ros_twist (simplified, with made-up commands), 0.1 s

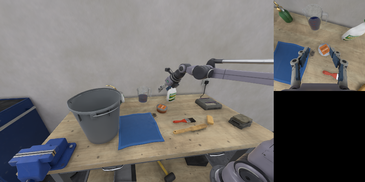R 502 -85 235, 60 -10 -79, -17 -99 0, 69. Camera 78 430 520, 76 -49 -42, -54 -84 0

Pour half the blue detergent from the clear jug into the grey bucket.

twist: {linear: {x: 0.160, y: -0.106, z: -0.131}, angular: {x: -0.04, y: -0.42, z: -0.11}}
gripper: {position: 0.047}
